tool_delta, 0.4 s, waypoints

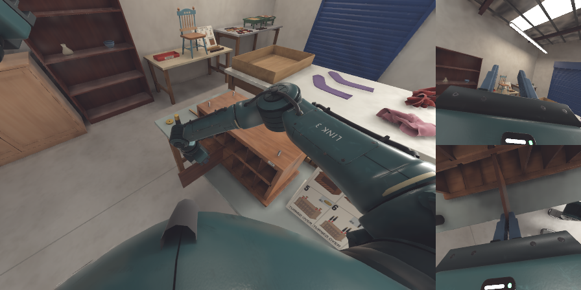R -59 519 392, 29 92 24, 64 0 -77, 5. L -346 -20 356, -8 -46 89, 100 0 9, 42. Base. Head -11 47. Camera 647, 0 73 68, 100 0 0

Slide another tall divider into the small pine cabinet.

R500500509500499500495 L500500500
